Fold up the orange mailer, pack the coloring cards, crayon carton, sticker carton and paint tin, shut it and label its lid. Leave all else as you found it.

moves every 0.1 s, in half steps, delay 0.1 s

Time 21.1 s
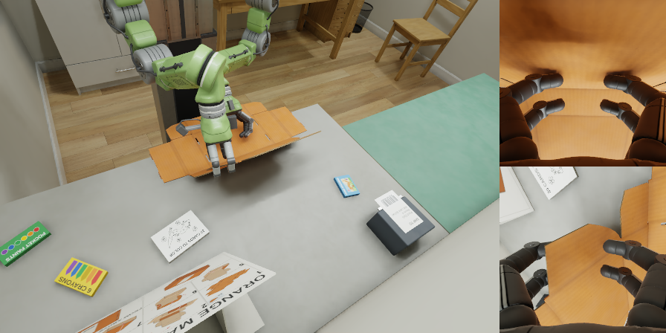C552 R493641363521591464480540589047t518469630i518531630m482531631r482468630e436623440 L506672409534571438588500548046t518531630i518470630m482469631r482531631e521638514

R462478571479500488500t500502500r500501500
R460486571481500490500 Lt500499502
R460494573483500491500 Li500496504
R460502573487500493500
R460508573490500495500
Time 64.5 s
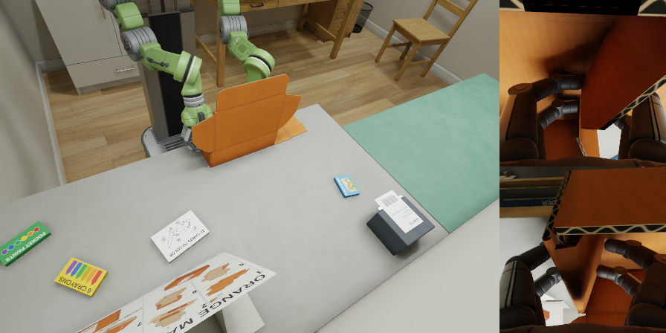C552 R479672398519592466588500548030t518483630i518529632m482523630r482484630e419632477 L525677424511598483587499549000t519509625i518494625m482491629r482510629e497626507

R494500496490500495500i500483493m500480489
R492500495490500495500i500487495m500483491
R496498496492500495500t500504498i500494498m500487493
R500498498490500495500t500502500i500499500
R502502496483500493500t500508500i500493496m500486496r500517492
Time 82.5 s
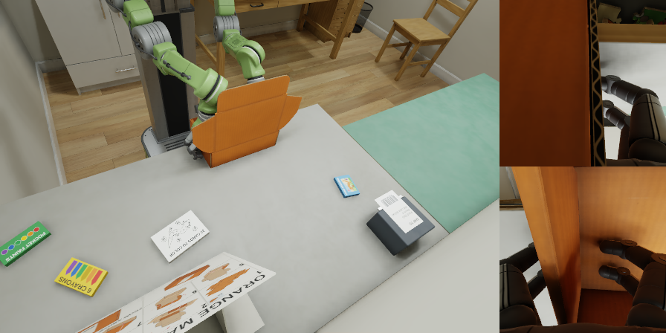C552 R481676397494600495587508548039t518473631i518527630m482528630r482473630e435618459 L532671424530578445588500548007t518510629i518488627m482488631r482510630e491637530

L500492498515500507500t500502500i500498500m500498499r500502499
Rm500502502 L498484500535500519500t500503500i500497500m500497499r500503499
L496480502544500524500
L496480502542500524500t500503500i500498501m500498500r500504500
L498486502527498514500t500502501i500499502r500503501
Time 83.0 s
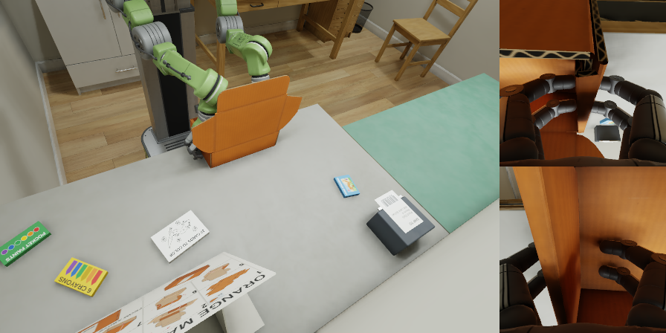C552 R481676397494600495587508549039t518473631i518527630m482528630r482473630e435618459 L531668425519592465588500548014t518514629i518484627m482484630r482514629e497629515

Rm500502502 Lt500502502i500500503m500499501
L498500500504500502500i500500502r500502501
Rm500501502 Lt500501501
Li500499501r500501501
R492522505
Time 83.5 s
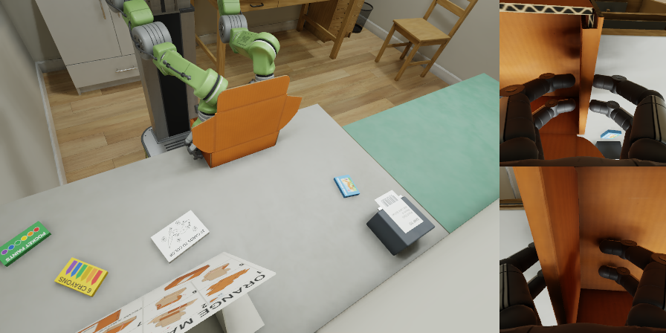C552 R481676397494600495587508549039t518473631i518527630m482528630r482473630e435618459 L531667425515595473587500549017t518517631i518483630m482483631r482517630e498628512

R490480503498502498500
R486434501499502492500
R488396499499500488500i500506502m500499499
R480386500499500488500i500491495m500498499e484466497 Lt500497500i500503500m500503500r500497500e500500500
R444404497487500485500i500487494 L498498506t500495500i500505500m500505500r500495500
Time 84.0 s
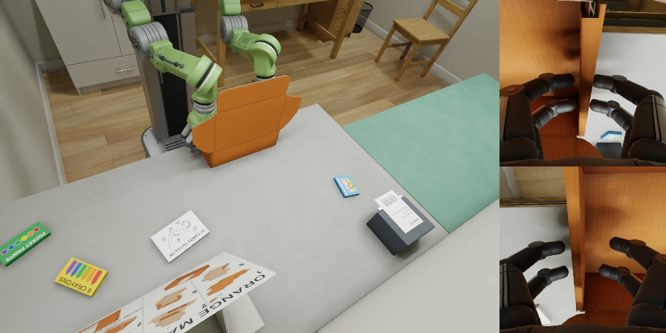C552 R479660396501600495588502548052t518473631i518540638m482529632r482473630e431615459 L531667425515595473587500549018t518517631i518483631m482483631r482517631e498628512

R406430490473500484500i500489494m500499499 Li500505500m500505500r500495500
R391444489467500483500 Lt500496500i500505500m500505500r500495500
R395448487469500483500 Lt500497500i500505500m500505500r500495500
R434466493481502490500 Lt500502500i500505500m500500499r500498500
R478488498 Lt500498498i500505497m500506497r500495497
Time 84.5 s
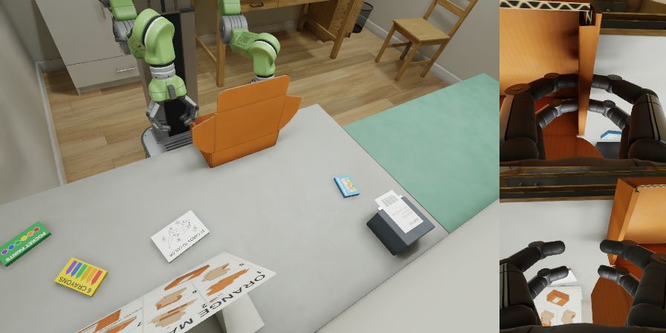C552 R455642393517594471588499548039t518473631i518527631m482527631r482473630e415622471 L531667425515595473587500548007t518512631i518489631m482489632r482511631e498628512

R498498500498500502500 Lt500494495i500510493m500511493r500489493
L502500504t500490493i500514490m500515490r500485489
L502498518m500514491
L502496530500498500500t501492495i500512492r500486491
L500496524
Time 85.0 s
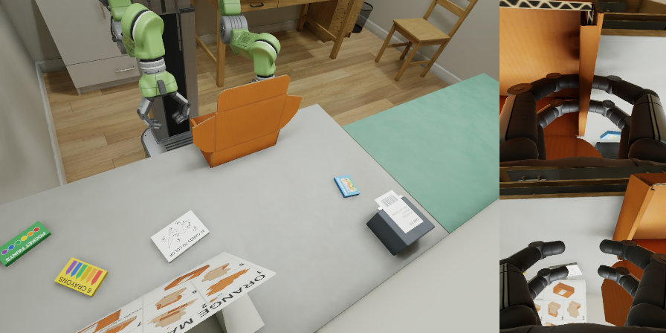C552 R455642392516594470588500548039t518473631i518527631m482527630r482473630e414622471 L532667427515595473587500549005t518511629i518490630m482490630r482511630e497629515

L499500510500498500500i500513492
hold
hold
hold
hold
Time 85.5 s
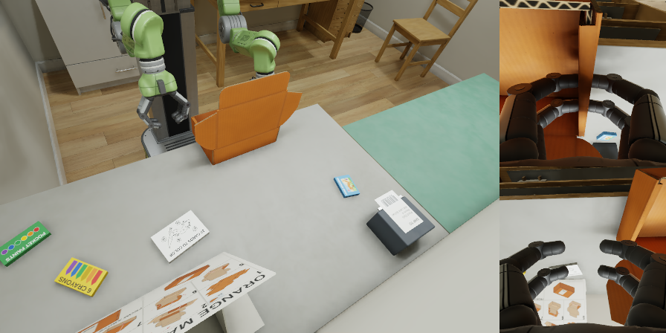C552 R455642393516594470588500548039t518473631i518527631m482527630r482473630e414622471 L532667429515595473587500550005t519511629i518490630m482490630r482511630e497629516

R498498506 L498496504
R498496506 L498496506
hold
hold
hold
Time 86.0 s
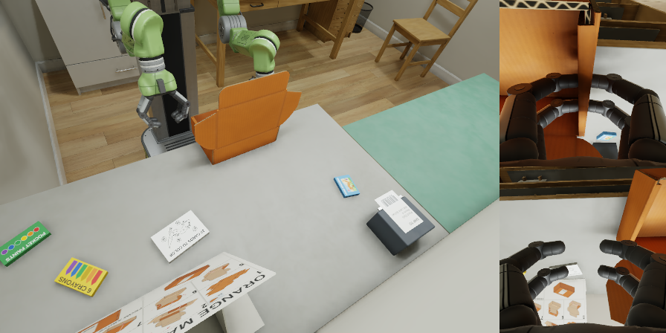C552 R454642393516594470588500548039t518473631i518527631m482527630r482473630e414622471 L531667429516595473587500550005t519511629i518490630m482490630r482511630e497629516

L500498502 B502500500
B507500500
B516500499
B525500499
B533499499
B540499499
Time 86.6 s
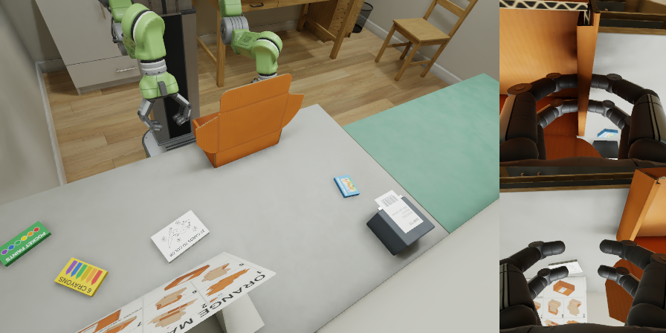C552 R458641387516594470588500548039t518473631i518527631m482527630r482473630e419622462 L535666423516595473587500550005t519511629i518490630m482490630r482511630e502629506

B545499499
B549500498
B551500498
B551499498
B549499499
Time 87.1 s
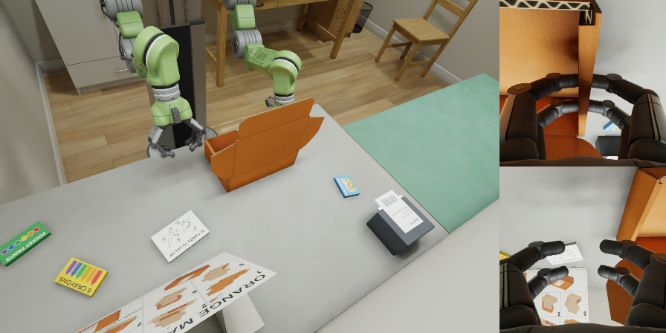C552 R470642363516594470588500547039t518473631i518527631m482527630r482473630e432622439 L547667398515595473587500549005t519511629i518490630m482490630r482511630e515629483

B546499499
B541500498
B535500498
B528500499
Lt499493496i501513491m501513492 B520499500
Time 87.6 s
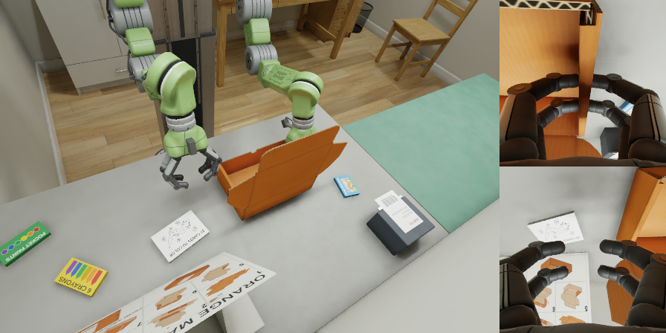C552 R480642342516594470588500547039t518473631i518527631m482527630r482473630e441622420 L557667377515595473587500549005t519511629i518490630m482490630r482511630e525629464

Li501513491m501513492r501485490 B510499500
hold
hold
hold
L502500500
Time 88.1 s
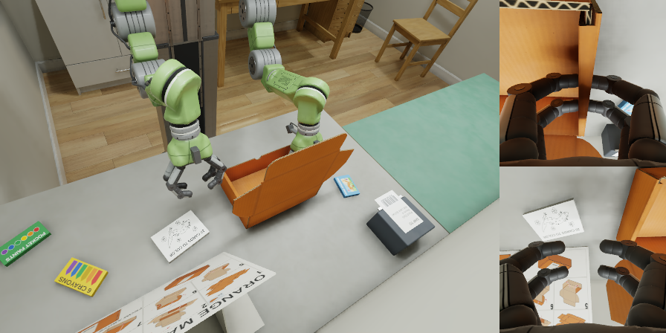C552 R481641339516594470588500547039t518473631i518527631m482527630r482473630e442622418 L559666375515595473587500549005t518511629i518490630m482490630r482511630e526629462

hold
hold
hold
hold
hold
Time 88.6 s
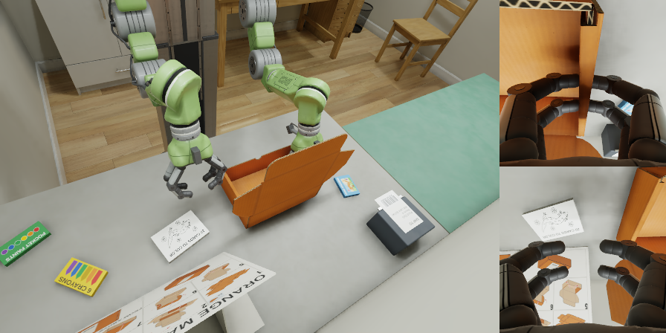C552 R482642339516594470588500547039t518473631i518527631m482527630r482473630e442622418 L559667374515595473587500549005t518511629i518490630m482490630r482511630e526629461

Lt500495500i501511495m501511496r501487494
Lt500507509i501496509m501497509r501502508
Lt500534520i500467520m500468520r500531520
Lt500550517i500445517m500449517r500556516
Lt501551506i500443506m500447507r500557506
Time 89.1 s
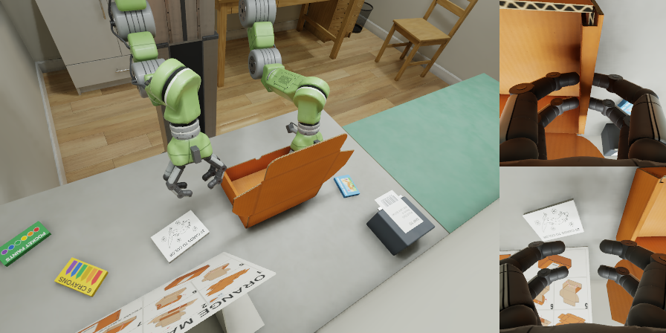C552 R482642339516594470588500547039t518473631i518527631m482527630r482473630e442622418 L559666374515595473587500549041t518531646i518474646m482474646r482526645e526629461

Lt501531498r500536497
Lt500514497m500481496
Lt500506499r500505499
hold
Li500499500
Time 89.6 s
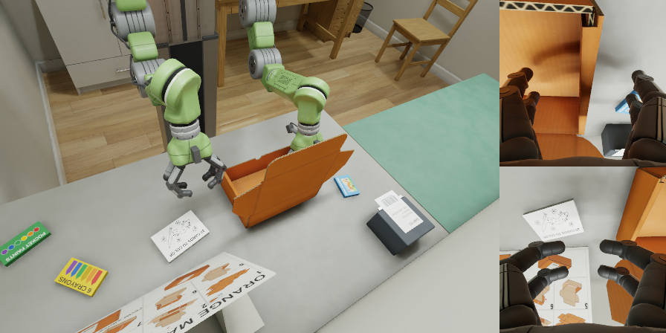C552 R481642339516594470588500547039t518473631i518527631m482527630r482473630e442622418 L559666374515595473587500549126t518574647i518427646m482427647r482574646e526629461

Lm500499500
Rt500499502i500502502m500502502r500498502
Rt500489510i500511510m500512510r500488510
Rt500473516i500528516m500529516r500471516
Rt500463513i500535514m500535514r500465514
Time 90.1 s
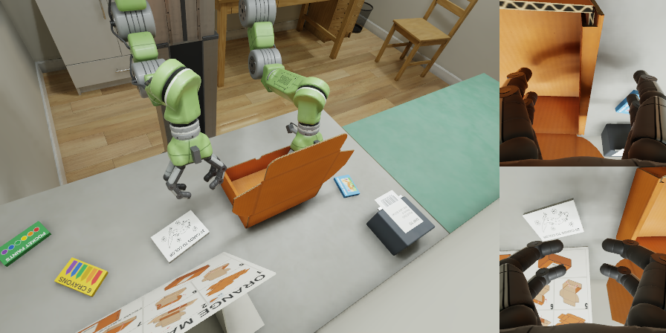C552 R481642339516594470588500547063t518461641i518540641m482540641r482460641e442622418 L559666374515595473587500549126t518574647i518426646m482426647r482574647e526629461

Rt500466506i500530507m500530507r500470507
Rt500480500i500517501
Rt500491499i500510499m500510499r500490499
hold
Ri500503499
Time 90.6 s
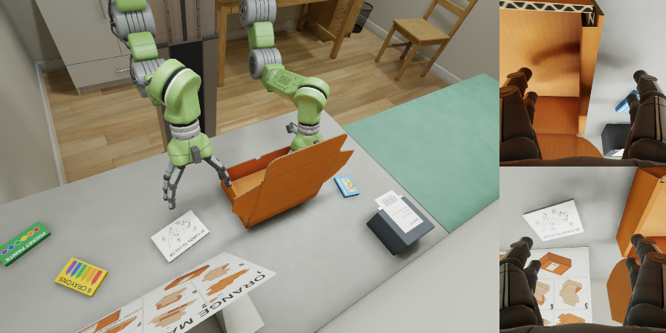C552 R481642339516594470588500547126t518426647i518573647m482573647r482427647e442622418 L559666374515595473587500549126t518574647i518426646m482426647r482574647e526629461

R495506494506518497500t500509500i500494500m500495500r500505500 L500480502
R486520479521552492500t500513500i500488500m500489500r500512500 L500448502
R479528468529576490500i500489500m500489500 L500426500
R475530464529582492500t500503500i500500499m500499500r500501500 L500422500
R475530466527584494500t500502501i500494502m500494502r500505502 L512432523500500500500
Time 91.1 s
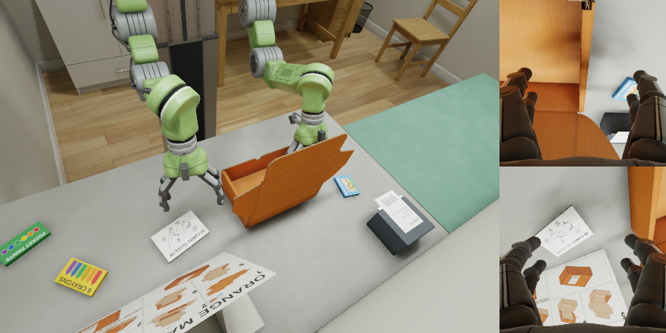C552 R477648333509598482599490497108t518438647i518562647m482563647r482437647e444620409 L559653374515595473587500549126t518574647i518426646m482426647r482574647e527625458

R477530466524586498500t500496499i500499499m500499499r500501499 L533452567498500498500
R477528468522586502500t500501499i500497499m500498499r500502499 L548466598496500496500
R478528470520584504500t500503499i500499499m500500499r500501499 L553470607496500496500
R482520476516564505500t500505501i500495501m500496501r500505501 L554472605498500498500
R491508489506530502500t500511502i500484502m500484502r500516502 L552474603498500498500
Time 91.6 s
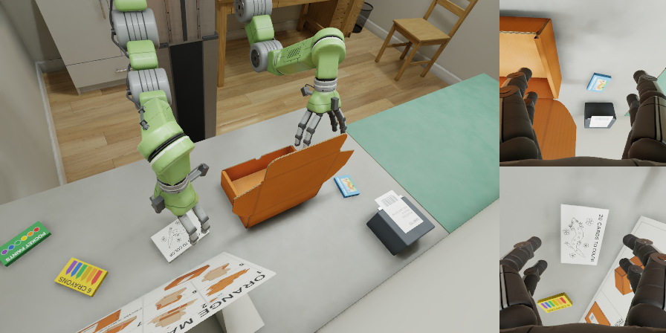C552 R471656324500600500570500428103t518440647i518559647m482560647r482440647e446614394 L571642398518593469587499548126t518574647i518426646m482426647r482574647e528627472

R498502498500508500500t500501500i500498500m500499500r500502500 L554472603496500496500
Rt500505500i500492500m500493500r500507500 L554472605496500496500
R500496504t500495498i500509498m500507498r500492498 L539478584
Rt500496499i500507499 L519490540502498498500
hold
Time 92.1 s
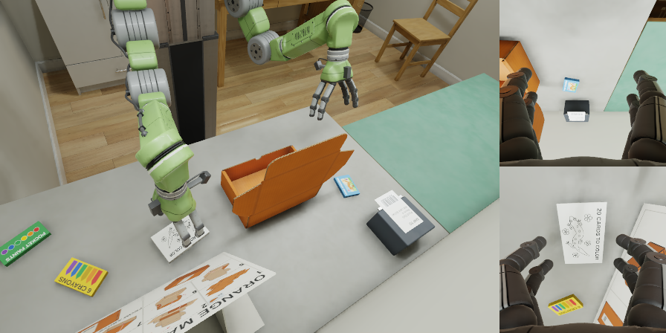C552 R471656324500600500567500426098t518442647i518556647m482556647r482444647e446614394 L582636419520592466587499549126t518574647i518426646m482426647r482574647e527627483

L500502500
hold
R496522502m500501500
R492564501
R492582499
